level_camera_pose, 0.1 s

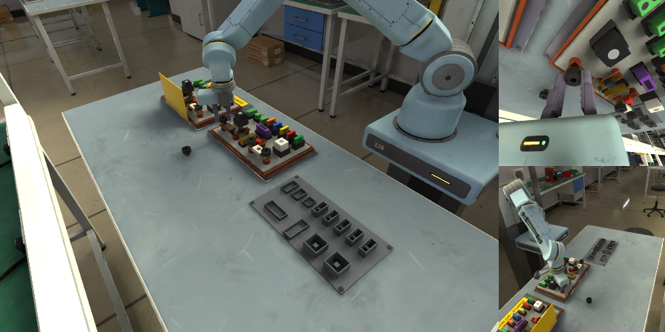R -97 468 781, -1 100 -1, 100 1 6, 24. Base. Camera 533, -4 65 76, 100 6 0
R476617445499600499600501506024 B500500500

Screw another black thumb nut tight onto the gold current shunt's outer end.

R476617444500600499592500460001
